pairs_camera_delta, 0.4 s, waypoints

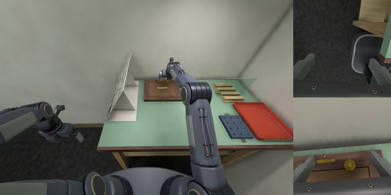R 168 -172 898, 0 7 100, 100 0 0, 110. L -385 209 537, 0 70 72, 100 0 0, 110. Base. Head 0 46. Camera 1459, 0 -69 -72

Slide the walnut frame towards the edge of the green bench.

R: position x=+0 y=+0 z=+0 rotation rx=+0.0 ry=+0.1 rz=+0.0 | L: position x=-1 y=+0 z=+0 rotation rx=+0.0 ry=+0.1 rz=-0.1 | base forward=+1 left=+45 turn_left=-0.1 | head pan=+0.1 tilt=+0.0
